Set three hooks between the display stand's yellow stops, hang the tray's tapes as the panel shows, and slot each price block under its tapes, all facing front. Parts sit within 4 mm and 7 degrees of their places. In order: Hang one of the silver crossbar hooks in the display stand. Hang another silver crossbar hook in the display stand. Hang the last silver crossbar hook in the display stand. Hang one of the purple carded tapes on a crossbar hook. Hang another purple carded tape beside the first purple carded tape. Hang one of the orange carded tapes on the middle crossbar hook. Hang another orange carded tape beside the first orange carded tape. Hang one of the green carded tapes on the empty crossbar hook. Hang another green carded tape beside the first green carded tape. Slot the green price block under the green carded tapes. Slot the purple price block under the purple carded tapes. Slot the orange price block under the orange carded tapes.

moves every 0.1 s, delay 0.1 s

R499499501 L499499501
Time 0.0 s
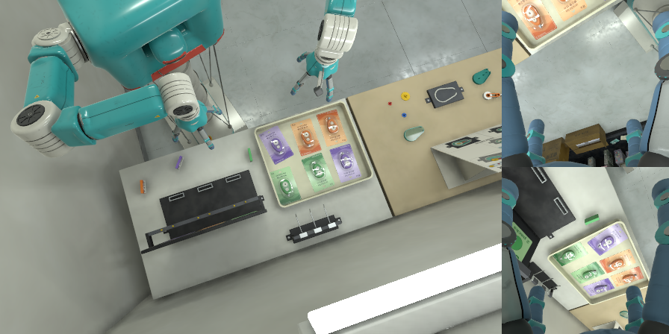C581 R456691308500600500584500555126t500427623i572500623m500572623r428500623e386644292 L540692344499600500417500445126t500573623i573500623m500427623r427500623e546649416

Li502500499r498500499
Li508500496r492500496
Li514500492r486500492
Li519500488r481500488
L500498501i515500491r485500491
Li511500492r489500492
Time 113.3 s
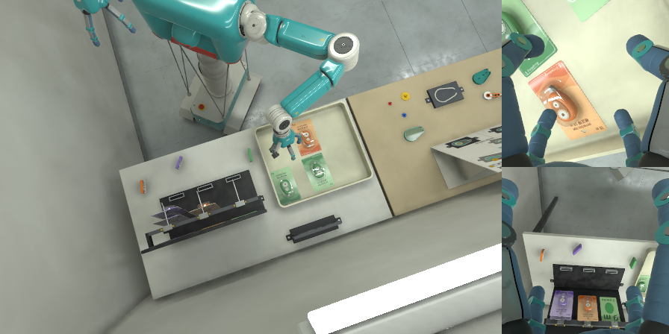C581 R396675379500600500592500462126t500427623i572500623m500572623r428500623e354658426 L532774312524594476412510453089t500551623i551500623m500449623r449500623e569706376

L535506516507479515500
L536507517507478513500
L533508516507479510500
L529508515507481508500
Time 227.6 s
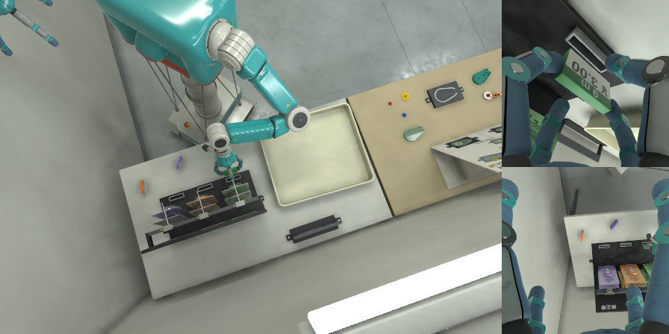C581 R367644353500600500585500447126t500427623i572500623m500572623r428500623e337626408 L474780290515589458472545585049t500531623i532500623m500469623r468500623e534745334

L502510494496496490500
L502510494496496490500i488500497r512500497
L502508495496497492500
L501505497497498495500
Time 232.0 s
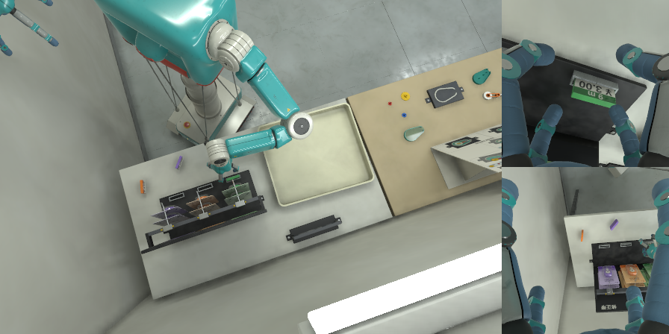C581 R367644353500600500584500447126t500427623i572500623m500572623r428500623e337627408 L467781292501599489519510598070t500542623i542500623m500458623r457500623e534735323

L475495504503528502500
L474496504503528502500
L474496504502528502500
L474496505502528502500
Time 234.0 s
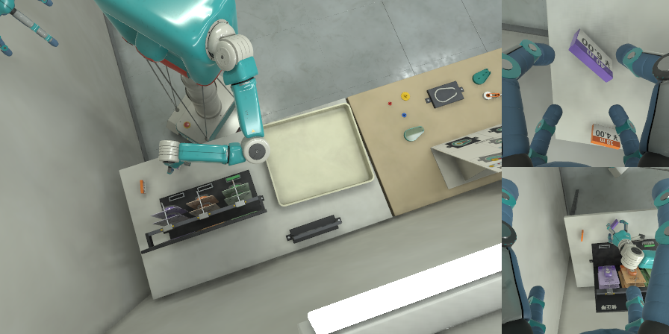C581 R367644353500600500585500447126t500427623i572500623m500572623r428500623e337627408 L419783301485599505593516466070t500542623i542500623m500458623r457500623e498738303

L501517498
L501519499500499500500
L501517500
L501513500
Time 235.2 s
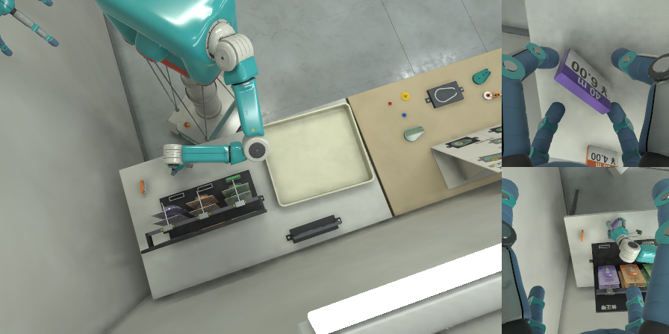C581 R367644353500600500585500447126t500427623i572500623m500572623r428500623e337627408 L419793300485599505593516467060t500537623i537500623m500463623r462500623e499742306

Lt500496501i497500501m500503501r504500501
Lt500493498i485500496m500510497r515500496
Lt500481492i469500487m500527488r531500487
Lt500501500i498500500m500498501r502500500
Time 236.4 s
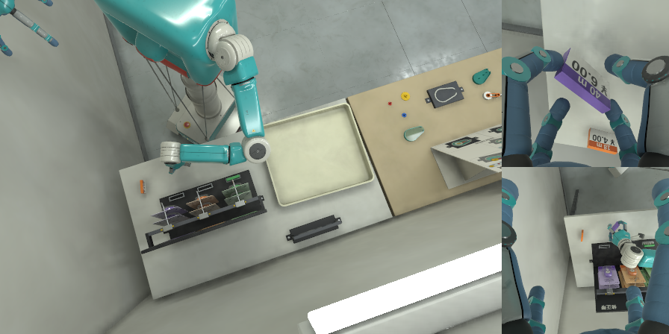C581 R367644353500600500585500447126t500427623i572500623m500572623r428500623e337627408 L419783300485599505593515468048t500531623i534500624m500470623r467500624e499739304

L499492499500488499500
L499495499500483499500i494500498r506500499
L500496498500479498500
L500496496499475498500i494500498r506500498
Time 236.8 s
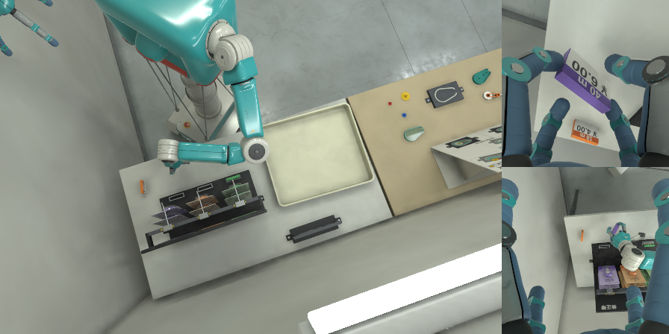C581 R367644353500600500585500447126t500427623i572500623m500572623r428500623e337627408 L419780300487599502598513488048t500531623i533500624m500469623r467500624e498738303

L499496494498472499500i493500498r507500498
L498496494498472499500
L499496493498472499500
L498496491497472500500r507500498
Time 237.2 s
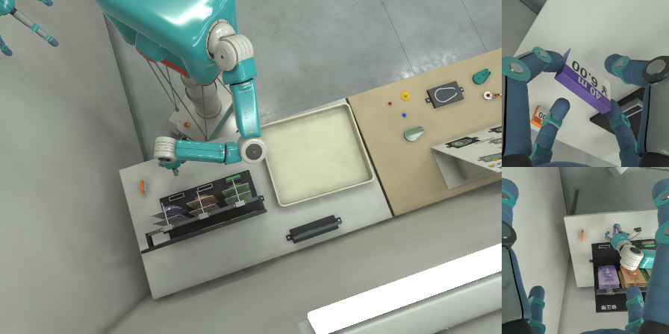C581 R367644353500600500585500447126t500427623i572500623m500572623r428500623e337627408 L418779297490599494595511529048t500531623i533500623m500469623r467500623e495740304

L498496490497472501500i492500498r508500498
L498496489496472501500e494497498
L499497489496472501500e494495496
L499497489496471501500i491500498e494493494
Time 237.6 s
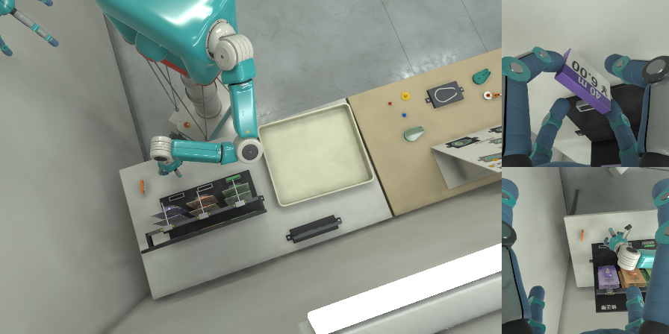C581 R367644353499600500585500447126t500427623i572500623m500572623r428500623e337627408 L417778291494599484574515565048t500531623i533500623m500469623r467500623e492741304

L498498489496472502500r509500498e493496496
L498498488495472503500e492499499
L498499488494472503500i490500498e492496497
L499499487494472503500e491496497
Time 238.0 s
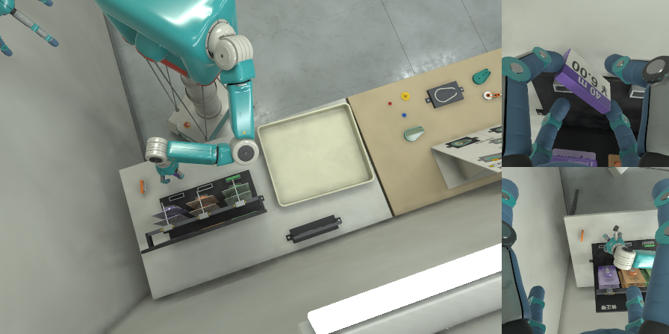C581 R367644353500600500585500447126t500427623i572500623m500572623r428500623e337627408 L417778286500597476539522589048t500531623i533500623m500469623r468500623e488739302

L499500486494473503500r510500498
L499501485493473503500i490500497
L499501484492474504500i489500497r510500497
L498501483492477504500
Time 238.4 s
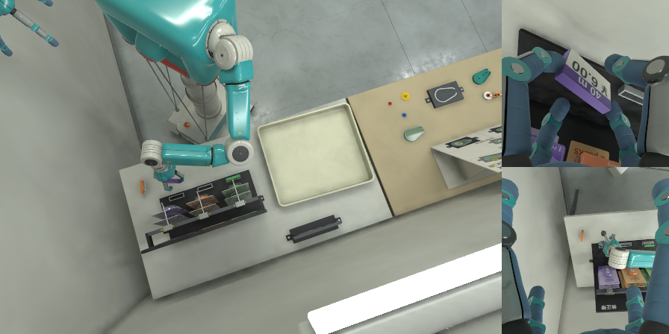C581 R367644353500600500585500447126t500427623i572500623m500572623r428500623e337627408 L416779279508594467499533594048t500531623i532500623m500469623r467500624e484740302

L498502483492482503500r511500497
L499502483493487502500
L499502488495492501500i489500497
L500500495497496500500
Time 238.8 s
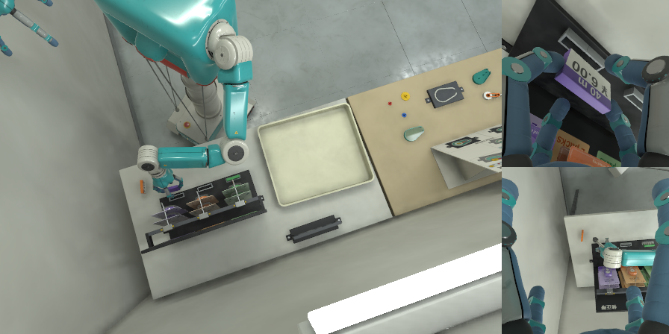C581 R367644353500600500585500447126t500427623i572500623m500572623r428500623e337627408 L416780271514591460474542587048t500531623i532500623m500469623r467500623e480741303

L500499500499499500500i488500497r512500497
hold
hold
hold
L501503498498499496500r513500496
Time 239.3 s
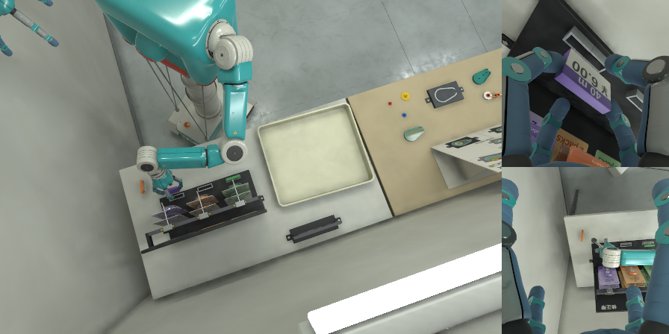C581 R367644353500600500585500447126t500427623i572500623m500572623r428500623e337627408 L415780270514590459473544586048t500531623i532500623m500469623r467500623e479741303

L502507495495497492500i487500496
L501509494494497490500
L500508494495497490500
L501506495496497492500r513500496
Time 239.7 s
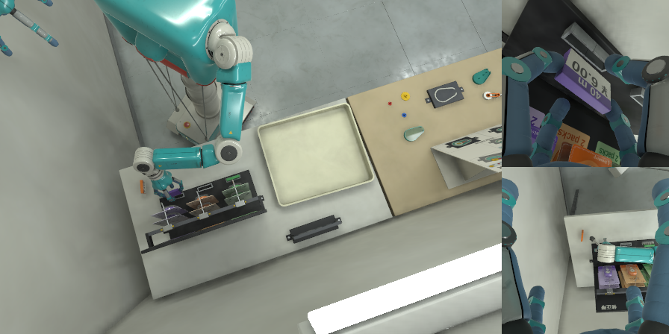C581 R367644353500600500584500447126t500427623i572500623m500572623r428500623e337627408 L416784268526585454475553581048t500531623i532500623m500469623r468500623e475741303

L501505497496498495500r514500496
L501505499i486500496
L500505501
L499505503
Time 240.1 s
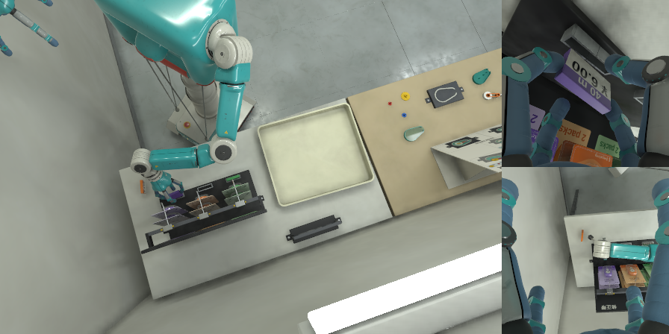C581 R367644353500600500585500447126t500427623i572500623m500572623r428500623e337627408 L416786266533581451477557578048t500531623i532500623m500469623r468500623e470741304

L497503503501500500500
L497501500505500502500r515500496
L499500497510501506500i485500496
L501500495513501509500e510496496
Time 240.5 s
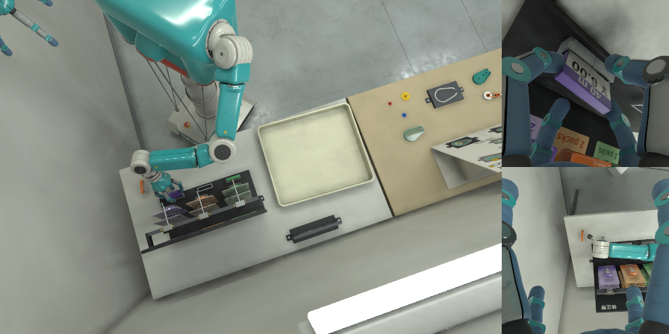C581 R367644353500600500585500447126t500427623i572500623m500572623r428500623e337627408 L415788267531584455476552582048t500531623i532500623m500469623r468500623e470742305

L503499495513501510500
L503499495512502511500i485500495
L504501496510502511500r516500496
L505503497509501508500
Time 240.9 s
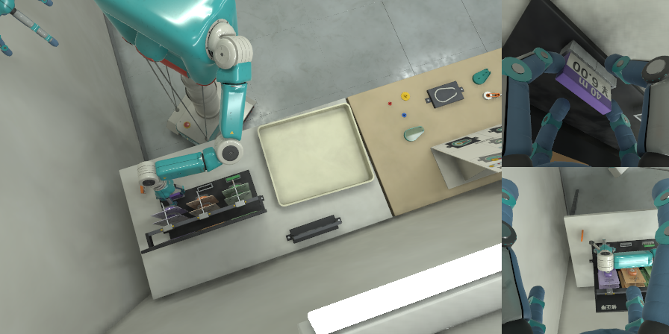C581 R367644353500600500585500447126t500427623i572500623m500572623r428500623e337627408 L416789265516595472471532590048t500531623i532500623m500469623r467500623e475741303

L504503498508500506500r517500495
L503502499
Lr517500495
L500498501500500500500
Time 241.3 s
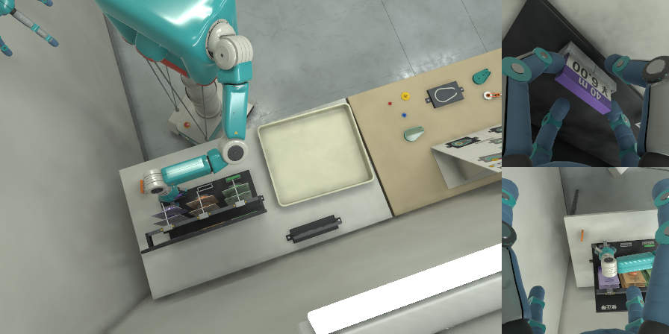C581 R367644353500600500584500447126t500427623i572500623m500572623r428500623e337627408 L417791264509598481469521593048t500531623i532500623m500469623r467500624e479742304

Li485500495r517500495
hold
Lt500505500i489500496m500495500r513500495
Lt500512500i497500498m500488500r505500497
Li499500498r503500497
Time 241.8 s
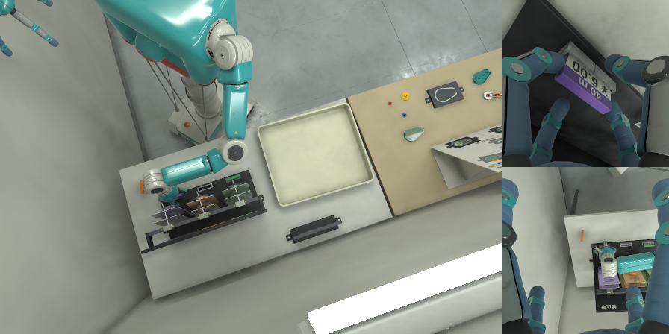C581 R367644353500600500584500447126t500427623i572500623m500572623r428500623e337627408 L417791264509598481469521593049t500532623i532500623m500469623r468500623e478742304

Lt500507500i499500498r501500498
Li500500499r499500499
Li502500500r498500500
Li503500500r496500500
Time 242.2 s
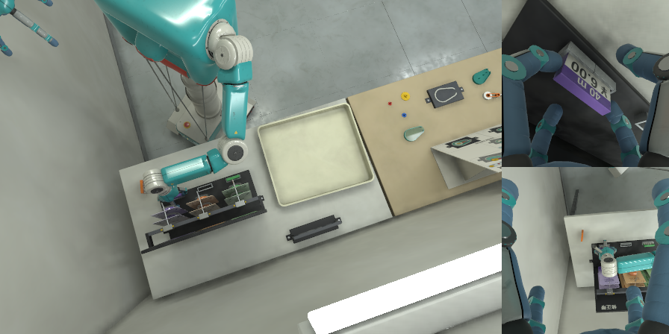C581 R367644353500600500585500447126t500427623i572500623m500572623r428500623e337627408 L417791264509598481469521593070t500542623i534500622m500458623r467500621e478742304

Li505500501r495500501
Li506500501r493500501
L500497501i505500501r494500501
L500496503r496500501
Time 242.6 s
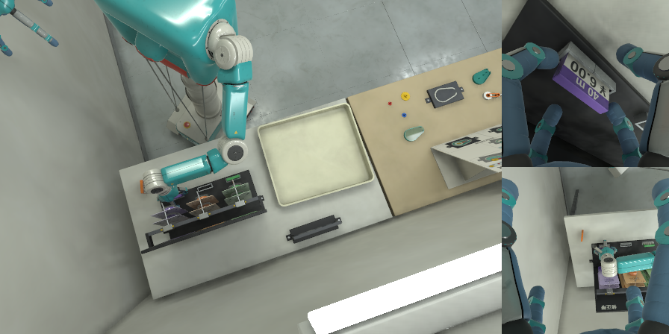C581 R367644353500600500585500447126t500427623i572500623m500572623r428500623e337627408 L417791264509598481469521593071t500542623i539500622m500458623r462500622e478742304

L499492506
L498488510i501500500
L496483513
L494481515501501500500
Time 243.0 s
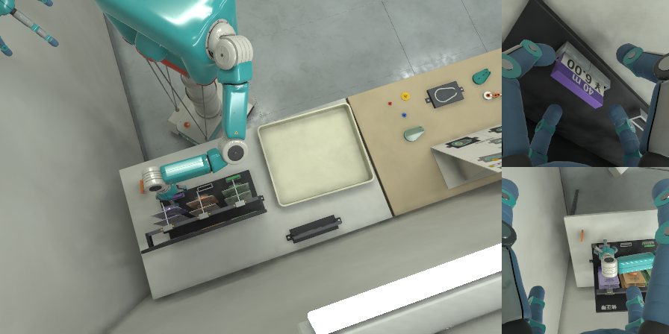C581 R367644353500600500585500447126t500427623i572500623m500572623r428500623e337627408 L416788267509598481469521593071t500542623i541500623m500458623r458500623e479742304

L487486512502505501500
L481492508503510502500
L475495506503516501500
L471495505503521500500
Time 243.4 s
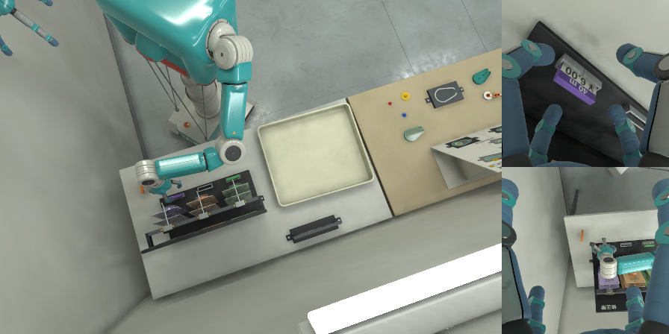C581 R367644353500600500585500447126t500427623i572500623m500572623r428500623e337627408 L411782272506598483476518595071t500542623i542500623m500458623r458500623e475741303

L471496505503525500500
L475497504502527500500
L479498503502528500500
L482498503502528500500
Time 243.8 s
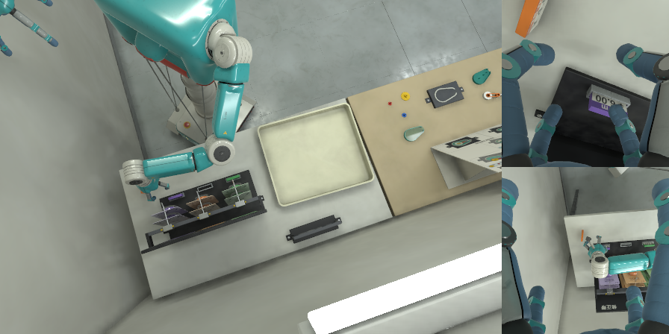C581 R367644353500600500585500447126t500427623i572500623m500572623r428500623e337627408 L398781273501599486512514598071t500542623i542500623m500458623r458500623e467737302

L485498502502528501500
L488498502501528501500
L490499501500528501500
L490499501500529501500
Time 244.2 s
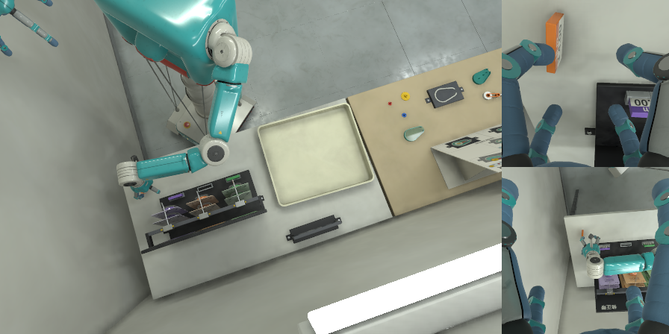C581 R367644353500600500585500447126t500427623i572500623m500572623r428500623e337627408 L391781274495599490552511585071t500542623i542500623m500458623r458500623e463734301

L491500501500529501500e497492497
L491499501500528501500
L491499500499527501500
L490500501499527502500
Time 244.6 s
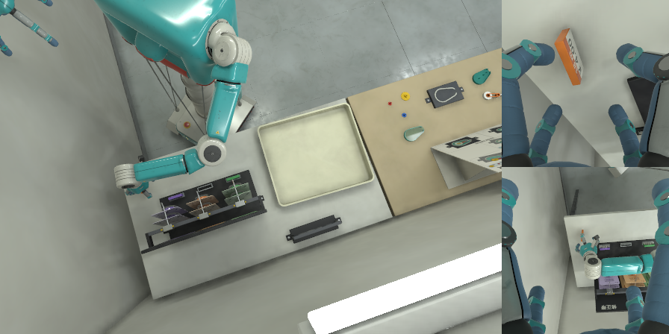C581 R367644353500600500585500447126t500427623i572500623m500572623r428500623e337626408 L387782274490599495583512555071t500542623i542500623m500458623r458500623e461731300

L491500501499524502500
L493501501498519501500
L494500501498514501500
L495499501499511501500
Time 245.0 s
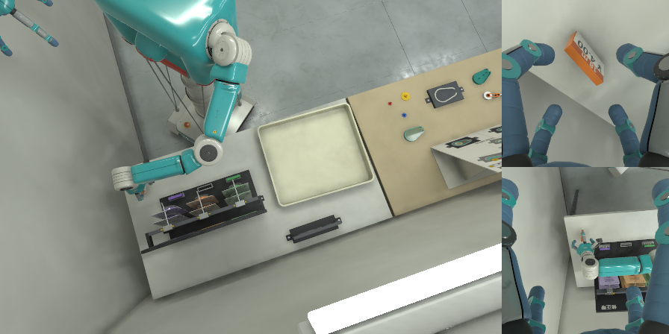C581 R367644353500600500585500447126t500427623i572500623m500572623r428500623e337626408 L383783275486599497597514522071t500542623i542500623m500458623r458500623e459729300

hold
hold
L500499501500500500500
hold
L501500500
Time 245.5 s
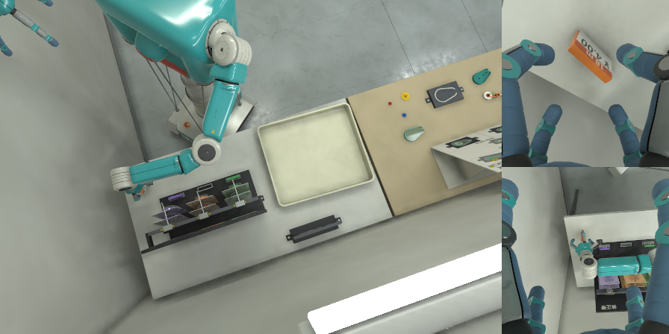C581 R367644353500600500585500447126t500427623i572500623m500572623r428500623e337626408 L381783275485599498598515512071t500542623i542500623m500458623r458500623e457729300

L502507500
L502515499
L501518500
L501517501
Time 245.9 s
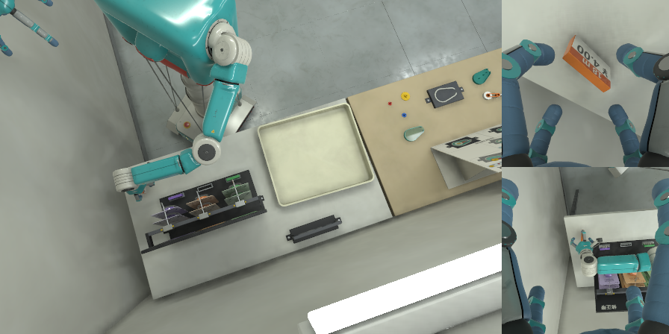C581 R367644353500600500585500447126t500427623i572500623m500572623r428500623e337626408 L381787274485599498598515512071t500542623i542500623m500458623r458500623e457730301

L501513501
L500508500
L500503500
hold
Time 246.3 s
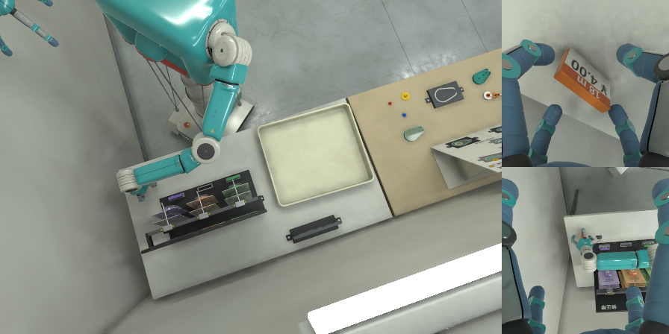C581 R367644353500600500585500447126t500427623i572500623m500572623r428500623e337626408 L381793274485599498598515512071t500542623i542500623m500458623r458500623e456733303

hold
Lt500496500i496500500m500504500r504500500
Lt500489500i489500500m500511500r511500500
Lt500491499i487500498m500513498r513500498
Lt500498500i498500500m500502500r502500500
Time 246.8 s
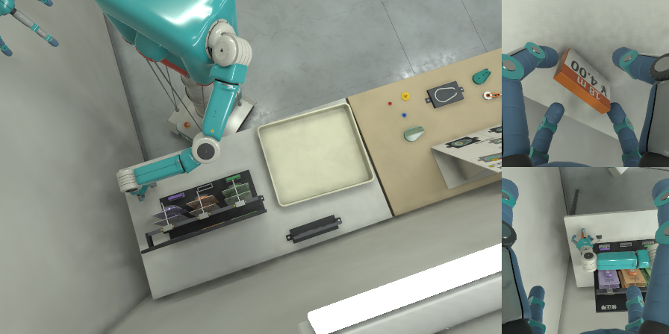C581 R367644353500600500585500447126t500427623i572500623m500572623r428500623e337626408 L382793274485599498598515512059t500536623i536500623m500463623r464500623e456733303

Lt500498500i497500500m500503500r503500500
Lt500486496i480500494m500519494r521500494
Lt500473489i463500482m500536482r537500482
Lt500471485i459500475m500538476r542500475
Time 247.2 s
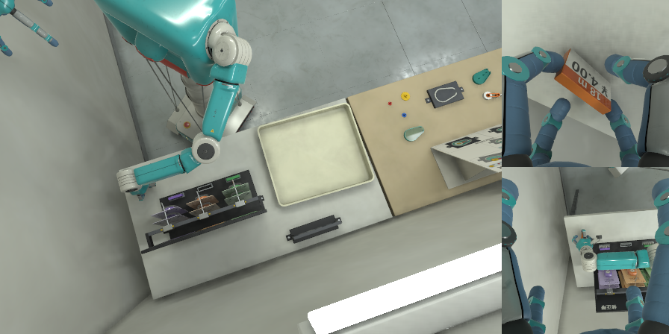C581 R367644353500600500585500447126t500427623i572500623m500572623r428500623e337626408 L382793274485599498598515512037t500526621i532500623m500476621r468500623e456733303

Lt500510504i499500501m500486506r501500501
L500497501t500521509m500473512r500500501
L500494501t500523509m500469511
L501489501t500509502m500486503
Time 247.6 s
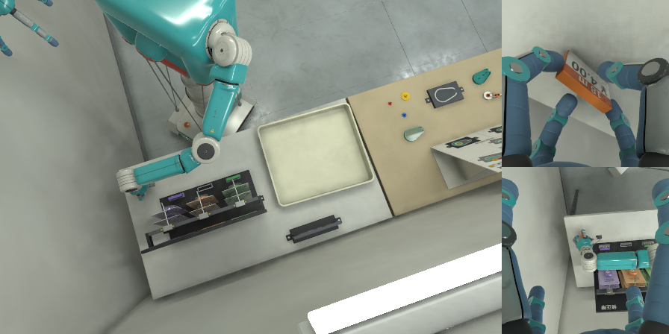C581 R367644353500600500585500447126t500427623i572500623m500572623r428500623e337626408 L382793274485599498598515512039t500528622i534500624m500475622r467500624e456733303

L500482501t500501500m500498500r503500499
L500476501i496500499
L500473501500499500500r504500499
L502480502499495500500i495500499
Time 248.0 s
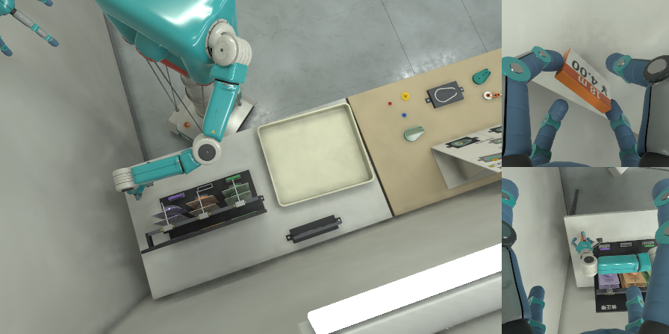C581 R367644353500600500585500447126t500427623i572500623m500572623r428500623e337626408 L381785274485599498598515512051t500532623i534500624m500467624r467500624e457731301

L503489503499489501500i495500499r504500499
L505494505499484501500r505500499
L507495507499479501500i494500499
L510496509499475502500e514507499
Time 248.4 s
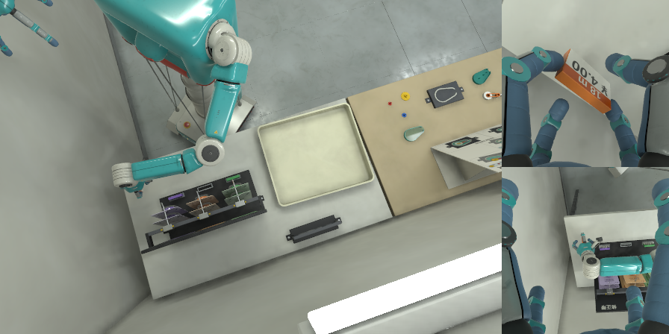C581 R367644353500600500585500447126t500427623i572500623m500572623r428500623e337626408 L383780276485599493594517530050t500532623i533500624m500468623r467500623e460730300

L513495511498473503500r506500499
L517495513499472504500i493500498
L520494513499471504500
L523494513499471504500r507500498
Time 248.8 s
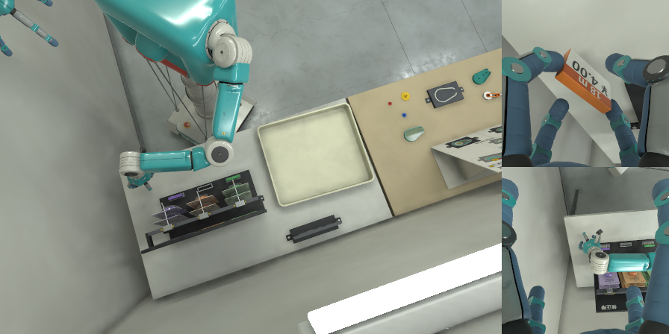C581 R367644353500600500585500447126t500427623i572500623m500572623r428500623e337627408 L389779280485598485573522565050t500532623i533500624m500468623r467500624e467734300

L527494512499471504500i493500498
L531495510499471503500r508500498
L536495508498471502500r508500498
L542496504497471500500i492500498
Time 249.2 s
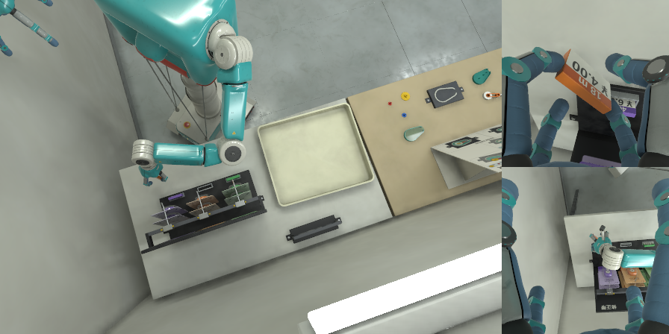C581 R367644353500600500585500447126t500427623i572500623m500572623r428500623e337627408 L402777285489596476536527589050t500532623i533500623m500468623r467500623e477740302

L548496499496471499500r509500498e531499501
L553498494495473497500e538482493
L556501490494476496500i491500498e541474492
L553503490493479497500r510500498e539479497
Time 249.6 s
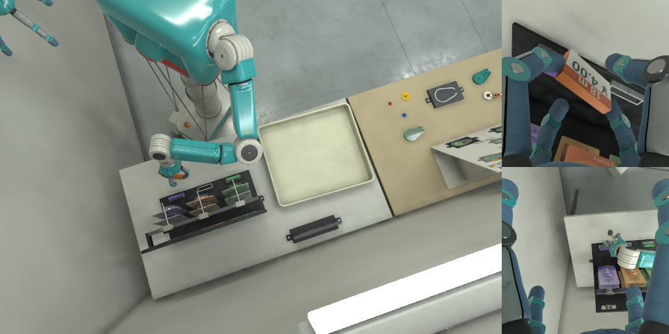C581 R367644353500600500585500447126t500427623i572500623m500572623r428500623e337627408 L424776283504594466498534594050t500532623i533500623m500468623r467500623e491739303

L546505492493482498500e534490504
L536505495494486500500e527498508
L526504498495490501500r510500497e520500508
L514502500497494500500i490500497
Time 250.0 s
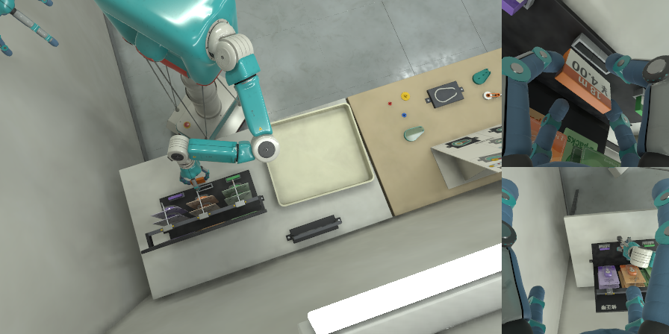C581 R367644353500600500585500447126t500427623i572500623m500572623r428500623e337627408 L443778280514590459476543587050t500532623i533500623m500468623r467500624e507733304

L505500501499498500500r511500497
Li489500497
hold
L500500500500500499500r511500497
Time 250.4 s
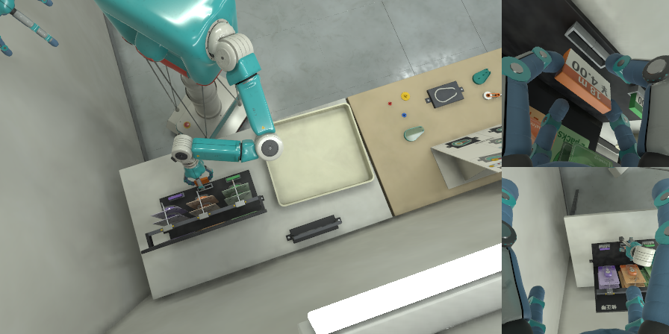C581 R367644353500600500585500447126t500427623i572500623m500572623r428500623e337627408 L445779280515590458473544585050t500532623i533500623m500468623r468500623e510733305

L500504498498499496500
L500508495496498493500i488500497
L500511494496497492500r512500497
L501511495496497492500
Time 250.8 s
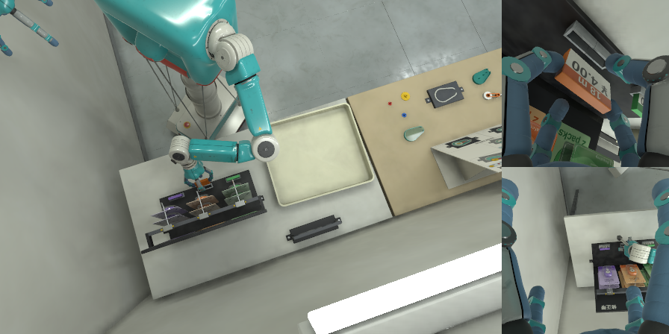C581 R367644353500600500585500447126t500427623i572500623m500572623r428500623e337627408 L446782278523587456474549583050t500532623i533500623m500468623r468500623e507735304

L501508496497498494500
L500506497498499496500i487500497
L500505499
L501505501499500499500r513500497
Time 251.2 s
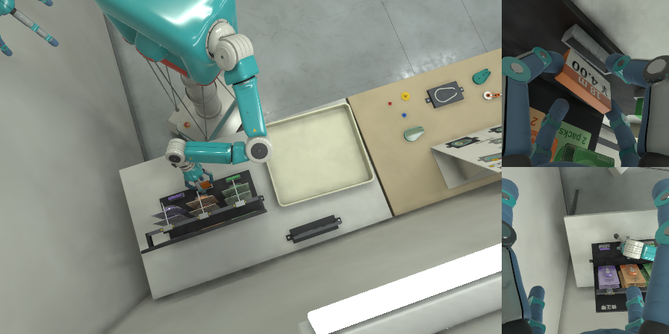C581 R367644353500600500585500447126t500427623i572500623m500572623r428500623e337626408 L446786276531583453477555580050t500532623i532500623m500468623r468500623e502737304

L499504502r513500496
L497503503501500500500
L497501500505500503500i486500496
L499500497510501506500r513500496
